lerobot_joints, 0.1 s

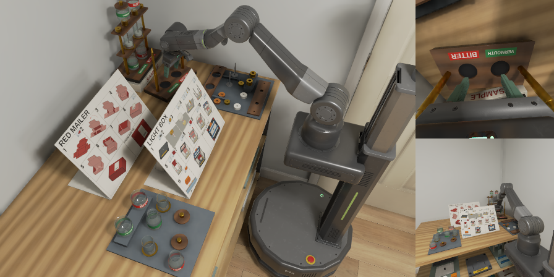R joints 8 66 44 -1 57 4, 788 -173 88, 22 -4 -98, 21 98 0, 70. Torso joints 534. Base. Camera 162 1042 1165, 22 -61 -76, -94 -34 0
{"j1.pos": 8.1, "j2.pos": 65.7, "j3.pos": 44.3, "j4.pos": -0.8, "j5.pos": 57.1, "j6.pos": 4.5, "grip.pos": 64, "t1.pos": 534.4, "forward.pos": 0.0, "left.pos": 0.0, "turn_left.pos": 0.0}

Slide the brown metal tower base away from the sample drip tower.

{"j1.pos": 8.1, "j2.pos": 65.7, "j3.pos": 44.8, "j4.pos": -0.8, "j5.pos": 56.5, "j6.pos": 4.5, "grip.pos": 64, "t1.pos": 534.4, "forward.pos": 0.0, "left.pos": -0.1, "turn_left.pos": 0.0}
